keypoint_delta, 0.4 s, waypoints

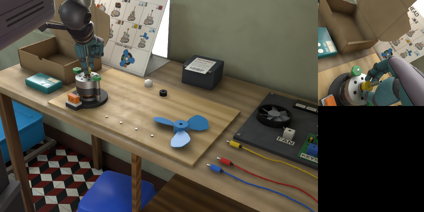R -207 463 991, 4 100 3, 2 -3 100, 16, tips 15 29 125, 24 62 125, 6 59 125, -10 43 56, -22 42 51. Base. Camera 583, 2 51 86, 100 -3 0

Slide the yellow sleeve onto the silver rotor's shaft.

R500500500500500475501498525t500484500i500518500m500520500r500497503l500498502 B500500500
